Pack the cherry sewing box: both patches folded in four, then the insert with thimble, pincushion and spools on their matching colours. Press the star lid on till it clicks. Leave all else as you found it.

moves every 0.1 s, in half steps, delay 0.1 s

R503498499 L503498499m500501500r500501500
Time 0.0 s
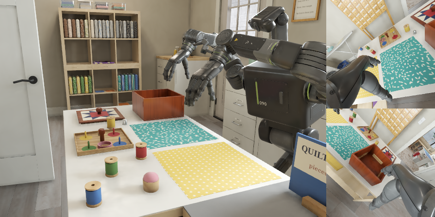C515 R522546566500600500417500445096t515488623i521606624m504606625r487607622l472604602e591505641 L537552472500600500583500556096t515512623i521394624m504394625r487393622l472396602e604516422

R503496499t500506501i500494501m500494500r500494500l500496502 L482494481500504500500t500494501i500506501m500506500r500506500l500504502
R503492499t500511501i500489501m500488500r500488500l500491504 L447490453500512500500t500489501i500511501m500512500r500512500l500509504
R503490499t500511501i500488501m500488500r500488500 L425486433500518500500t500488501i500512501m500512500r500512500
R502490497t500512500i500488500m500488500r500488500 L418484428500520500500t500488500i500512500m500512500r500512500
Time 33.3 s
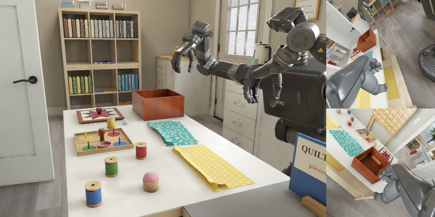C515 R529536569500600499414499449046t515516624i521578625m504577625r488578622l473580609e568537638 L585548451499600499555500417046t515484625i521423625m504422625r487422622l472420609e656536400

hold
R501498498503500499500
hold
R503498499
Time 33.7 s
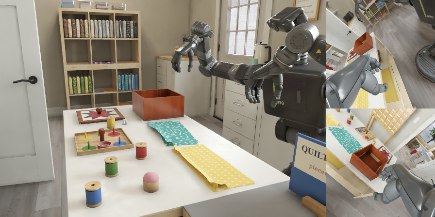C515 R529536573500600499414500448046t515516624i521578625m504577625r488578622l473580609e572539641 L586548453500600500552500415046t515484625i521423625m504422625r487422622l472420609e656537400

hold
R506498499 L503496499
R505498496 L504496498
hold
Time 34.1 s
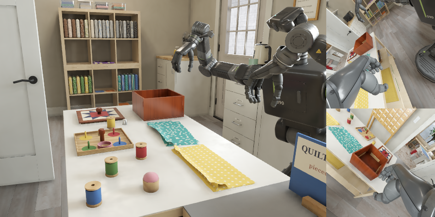C515 R530536573500600500414500449046t515516624i521578625m504577625r488578622l473580609e572539641 L586548453500600500552499415046t515484625i521423625m504422625r487422622l472420609e656537400

hold
hold
hold
B506496497
B515489492
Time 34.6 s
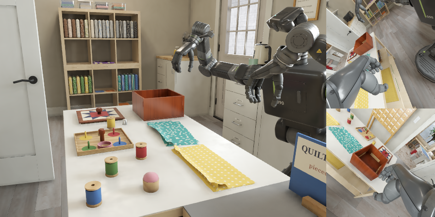C515 R530536573500600500414500449046t515516624i521578625m504577625r488578622l473580609e572539641 L586548453500600500552500415046t515484625i521423625m504422625r487422622l472420609e656537400

B526482487
B535476483
B543470479
B547466477
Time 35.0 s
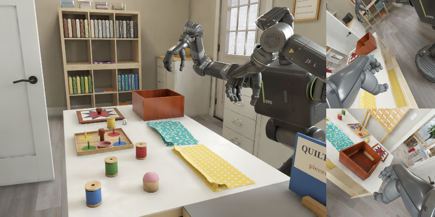C515 R514536581500600500412500453046t515516624i521578625m504577625r488578622l473580609e559539647 L564548459500600500547500412046t515484625i521423625m504422625r487422622l472420609e630537402

B550464475
B551464474
B548466476
B544468478
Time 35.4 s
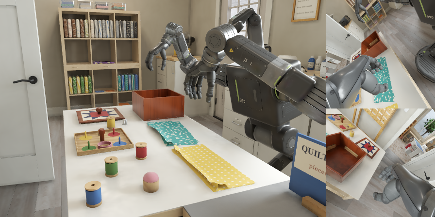C515 R492537594500600500409500459046t515516624i521578625m504577625r488578622l473580609e545539655 L534548469500600500541499409046t515484625i521423625m504422625r487422622l472420609e602537406

B537474482
B529480485
B519487490
R508494496 B508494496
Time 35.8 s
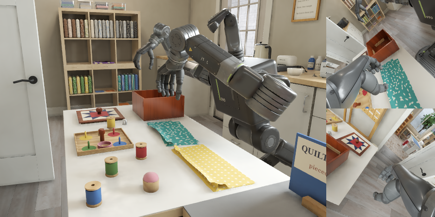C515 R477537605500600500407500464046t515516624i521578625m504577625r488578622l473580609e532539664 L512548477501600499536499407046t515484625i521423625m504422625r487422622l472420609e574537412

hold
hold
hold
hold
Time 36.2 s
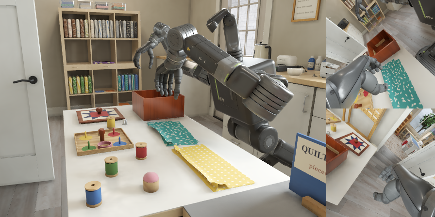C515 R478536605499600500407499464046t515516624i521578625m504577625r488578622l473580609e530539665 L512548477500600500536500407046t515484625i521423625m504422625r487422622l472420609e571537413

hold
hold
hold
L505530496500506500500
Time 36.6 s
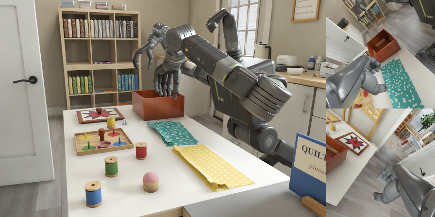C515 R477536605500600500407500464046t515516624i521578625m504577625r488578622l473580609e530539665 L511548478500600500536499407046t515484625i521423625m504422625r487422622l472420609e570537413

L504562493500512500500
L504580493500516500500
R501498498 L504576493502516501500
L506576494502516501500
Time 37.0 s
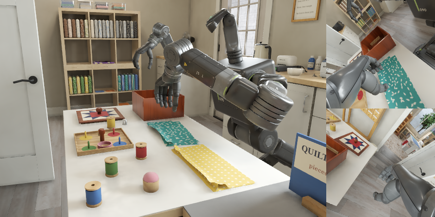C515 R477536605500600500407500464046t515516624i521578625m504577625r488578622l473580609e530539665 L512561477500600500528500404046t515484625i521423625m504422625r487422622l472420609e572543412

L504574493500516500500e512532496
L504568493499514502500
L503554495499510502500
L504538498
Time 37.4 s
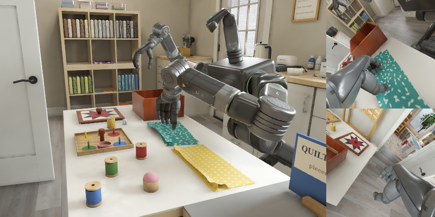C515 R477536605500600500407500464046t515516624i521578625m504577625r488578622l473580609e530539665 L512576476500600500517500402046t515484625i521423625m504422625r487422622l472420609e574550411

L503524499500502500500
L503512499
hold
hold
